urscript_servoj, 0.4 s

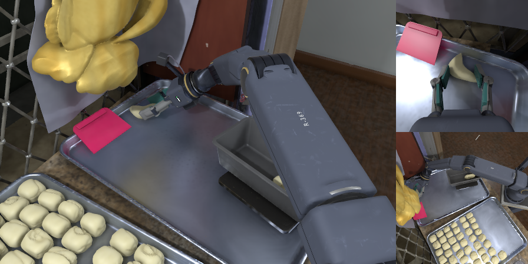R joints 5 78 -3 46 69 54 71, 778 88 22, 39 68 -62, 87 -50 0, 54. Camera 29 221 600, 71 -26 -66, -30 -95 5
servoj([0.0940, 1.3674, -0.0574, 0.8071, 1.2019, 0.9425, 1.2394])
rq_move(112)

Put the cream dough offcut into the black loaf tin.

servoj([0.0946, 1.3685, -0.0565, 0.8063, 1.2021, 0.9417, 1.2378])
rq_move(182)
